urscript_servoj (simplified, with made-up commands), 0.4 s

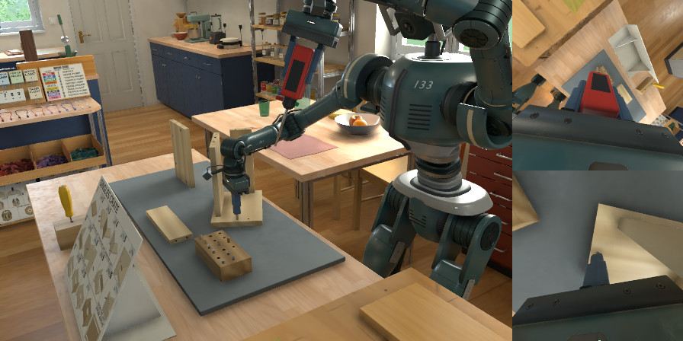R joints 34 49 -37 91 -124 94 30, 463 -348 67, 1 0 -100, -10 -100 0, 0. L joints 138 17 -102 74 -61 91 96, 489 49 554, 34 -8 -94, 58 -76 28, 42. Torso joints 440. Base. Camera 1048 878 737, -44 -82 -37, -87 49 -5
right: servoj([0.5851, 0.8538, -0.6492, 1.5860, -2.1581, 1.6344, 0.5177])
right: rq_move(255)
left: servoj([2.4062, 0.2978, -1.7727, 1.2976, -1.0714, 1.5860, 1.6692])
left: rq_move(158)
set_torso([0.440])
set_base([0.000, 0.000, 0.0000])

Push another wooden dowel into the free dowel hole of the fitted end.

right: servoj([0.6758, 0.7664, -0.6824, 1.5570, -2.1723, 1.7165, 0.5712])
left: servoj([2.4074, 0.2980, -1.7720, 1.2969, -1.0712, 1.5869, 1.6689])
left: rq_move(181)
